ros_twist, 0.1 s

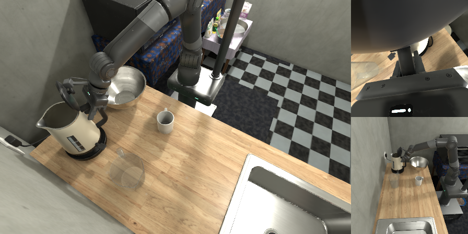R 705 -140 179, 50 -22 -84, -40 -92 0, 24. Camera 874 326 772, -48 -24 -84, -50 86 5

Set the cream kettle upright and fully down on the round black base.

twist: {linear: {x: 0.000, y: 0.000, z: 0.000}, angular: {x: 0.00, y: 0.00, z: 0.00}}
gripper: {position: 0.000}
